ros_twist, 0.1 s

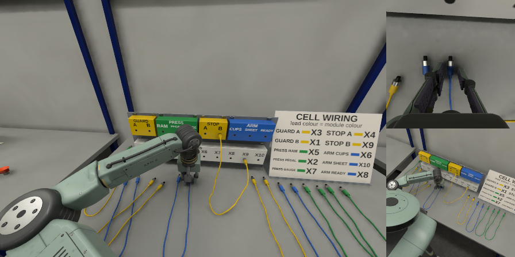R 639 71 22, 18 1 -98, 7 -100 0, 30. Base. Camera 247 11 480, 88 11 -46, 12 -99 0

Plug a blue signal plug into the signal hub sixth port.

twist: {linear: {x: 0.000, y: 0.000, z: 0.000}, angular: {x: 0.00, y: 0.00, z: 0.00}}
gripper: {position: 0.000}
cmd_vel: {linear: {x: 0.000, y: 0.000}, angular: {z: 0.00}}
